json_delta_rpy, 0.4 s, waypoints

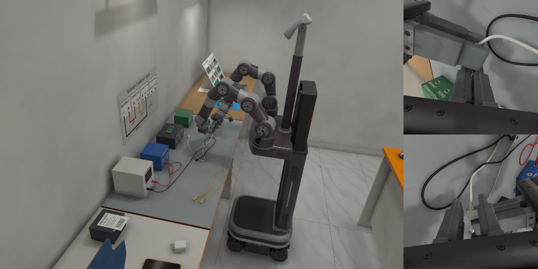R 415 -30 870, 34 64 -69, 12 70 71, 25. L 448 -29 878, 2 -72 -69, 18 68 -71, 7. Base. Camera 48 1699 1869, 21 -84 -50, -97 -25 2

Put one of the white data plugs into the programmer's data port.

{"right": {"position": {"x": -0.6, "y": 0.9, "z": 1.0}, "rotation": {"roll": -0.1, "pitch": -0.2, "yaw": -0.1}, "grip": 0.00}, "left": {"grip": 0.23}, "base": {"forward": 0.0, "left": 0.4, "turn_left": 0.0}}
